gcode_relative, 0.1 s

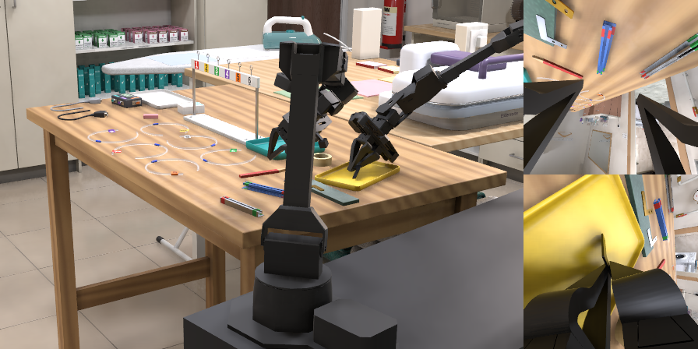R 420 -74 21, 13 72 -68, 19 65 73, 1. L 412 166 105, 63 20 -75, -23 97 7, 66. Camera -806 1333 580, 70 -64 -30, -67 -74 1

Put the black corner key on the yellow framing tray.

T1 G91 G1 X-0.1 Y-0.4 Z-0.9 A0.0 B-0.1 C-0.1 S14.8
T2 G91 G1 X-0.3 Y0.3 Z-0.1
